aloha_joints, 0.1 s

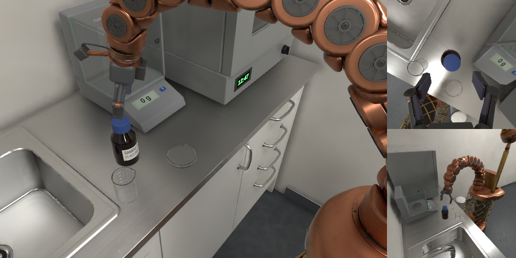R joints -35 14 11 12 -17 25 163, 679 207 1115, 21 7 -97, 60 -80 8, 80. Torso joints 640. Camera 170 559 1558, 47 -58 -66, -77 -64 1
[-0.604, 0.238, 0.193, 0.208, -0.300, 0.444, 2.837, 0.83, 0.640]

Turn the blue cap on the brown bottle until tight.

[-0.560, 0.186, 0.183, 0.283, -0.344, 0.366, 2.906, 1.00, 0.640]
